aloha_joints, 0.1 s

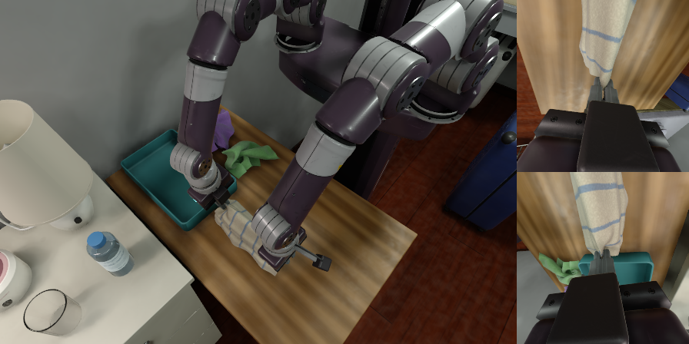R joints -13 61 8 79 4 44 -80, 473 -85 109, -22 0 -98, 98 0 -22, 4. L joints -8 44 43 56 2 49 -84, 471 128 108, -21 0 -98, -98 1 21, 9. Torso joints 815. Base. Camera 706 275 790, -43 -42 -80, -68 73 -2
[-0.133, 0.771, 0.757, 0.975, 0.040, 0.851, -1.474, 0.09, -0.225, 1.058, 0.148, 1.383, 0.064, 0.767, -1.400, 0.04, 0.815, 0.000, 0.000, 0.000]

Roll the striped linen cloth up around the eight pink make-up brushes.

[-0.132, 0.770, 0.758, 0.976, 0.042, 0.850, -1.475, 0.06, -0.225, 1.057, 0.148, 1.383, 0.064, 0.766, -1.400, 0.04, 0.815, 0.000, 0.000, 0.000]
